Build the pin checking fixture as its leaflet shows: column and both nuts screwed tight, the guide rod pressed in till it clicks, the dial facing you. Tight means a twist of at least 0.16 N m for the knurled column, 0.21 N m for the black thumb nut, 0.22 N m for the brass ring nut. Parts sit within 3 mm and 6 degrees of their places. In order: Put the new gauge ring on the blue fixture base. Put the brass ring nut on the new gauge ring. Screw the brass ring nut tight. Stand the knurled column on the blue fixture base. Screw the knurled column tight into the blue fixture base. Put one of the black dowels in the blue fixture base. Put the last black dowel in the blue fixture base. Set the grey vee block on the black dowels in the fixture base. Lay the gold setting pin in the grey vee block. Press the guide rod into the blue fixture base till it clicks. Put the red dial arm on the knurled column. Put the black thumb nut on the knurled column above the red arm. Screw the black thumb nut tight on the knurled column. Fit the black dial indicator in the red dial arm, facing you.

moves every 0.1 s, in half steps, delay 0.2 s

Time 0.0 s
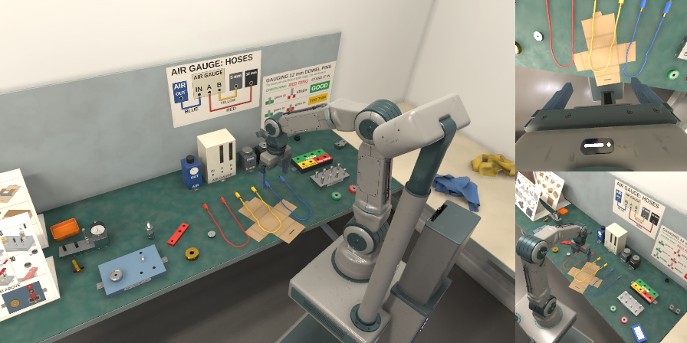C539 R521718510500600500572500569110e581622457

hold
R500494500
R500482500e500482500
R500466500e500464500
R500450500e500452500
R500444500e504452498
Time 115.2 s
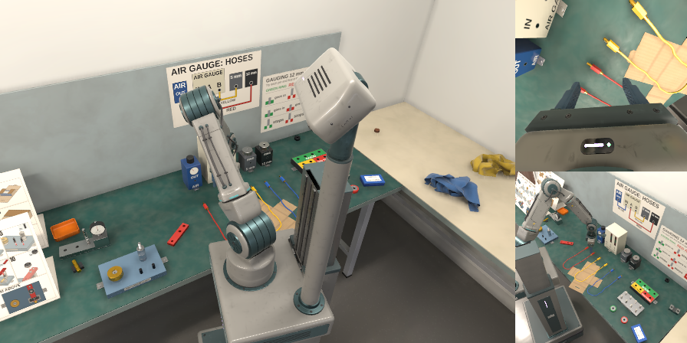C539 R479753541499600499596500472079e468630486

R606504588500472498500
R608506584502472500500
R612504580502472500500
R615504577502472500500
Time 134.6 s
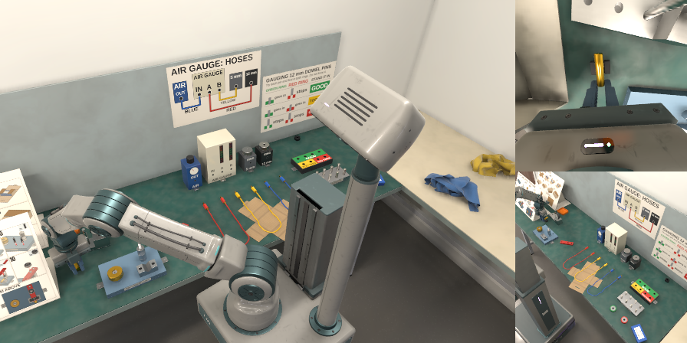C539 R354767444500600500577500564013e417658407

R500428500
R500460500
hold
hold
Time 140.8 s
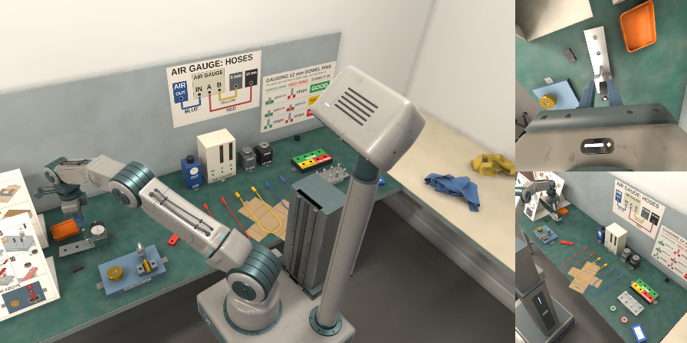C539 R352742474500600500469500595022e425658432

R500538500
R500558500501500498500
R500562500
R498556499
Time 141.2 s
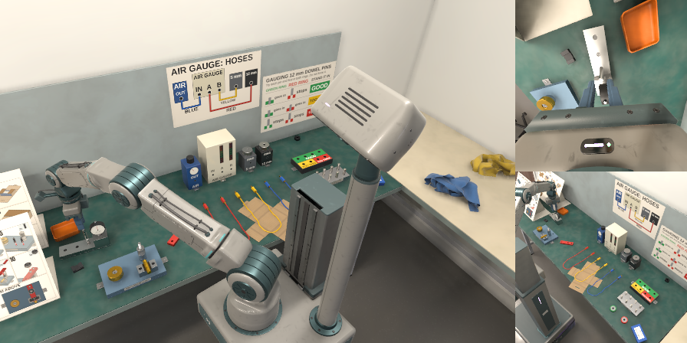C539 R352747474500600500470500595022e424659432

R500546500
R500530500
R500514500
hold
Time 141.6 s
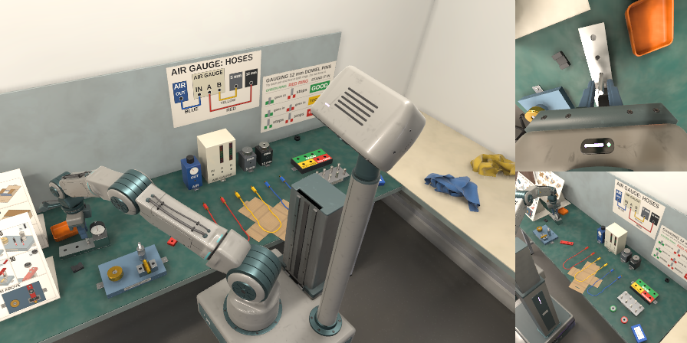C539 R352758474501600500469500595022e422666433

hold
R500498500500500500478
hold
hold
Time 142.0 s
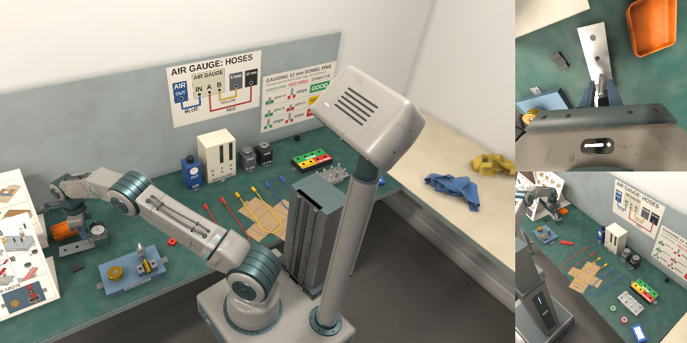C539 R352759474501600500469500595014e422666433

R500500500
R500498500
R500482500
R500462500
R502442501
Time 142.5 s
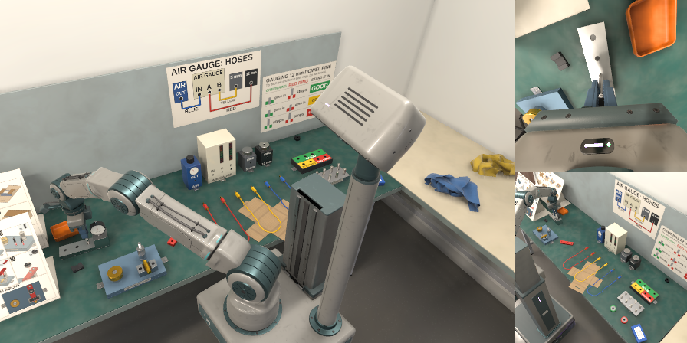C539 R352758474501600500469500595009e422666433

R503432499
R500434500
R500446500
R500470500
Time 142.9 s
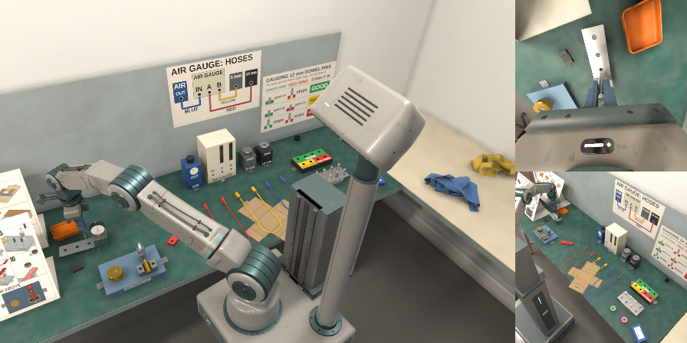C539 R352745474500600500469500595009e424659432

hold
hold
hold
R519490480500522500500
R543480459500546500500
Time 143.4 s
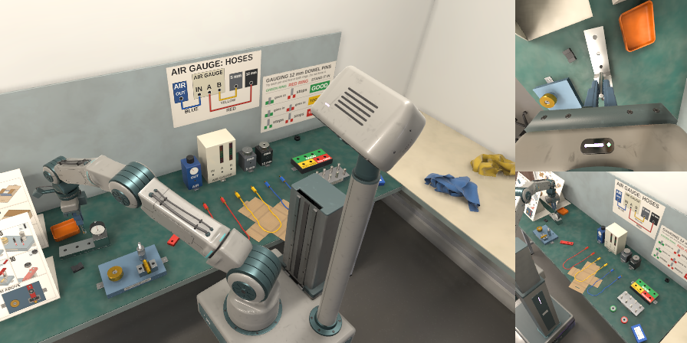C539 R352741474501600500469500595009e424658432

R575478439502570501500
R602484435502582501500
R619488445500588500500
R628484463498590499500
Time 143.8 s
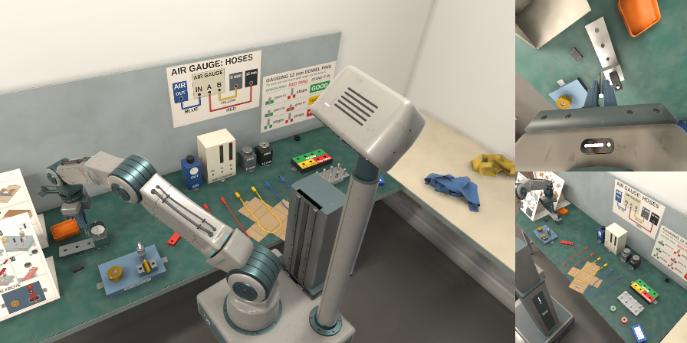C539 R362739466500600500505500600009e431640421

R631484487498590499500
R624484506498584499500
R601490517499568497500
R572498521499550497500
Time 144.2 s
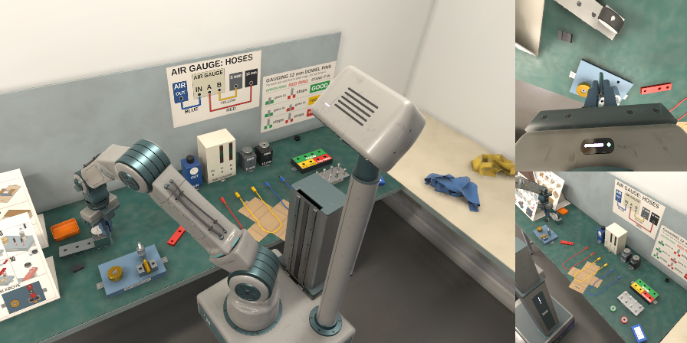C539 R388736460499600500563500578009e444624413

R543508517501534498500
R525512513500522500500
R511510505500514500500
R504508502500508500500
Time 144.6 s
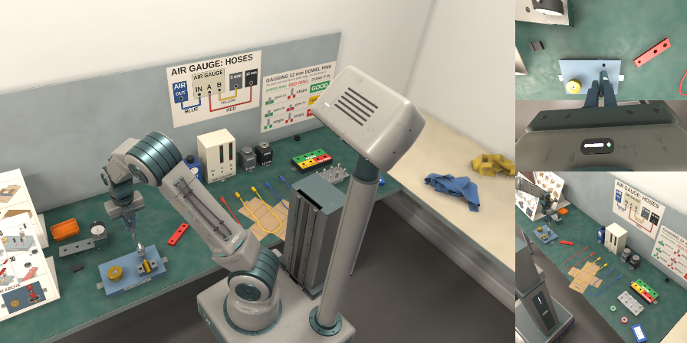C539 R401736464500600500585500553009e447622413

R500506500
hold
hold
hold
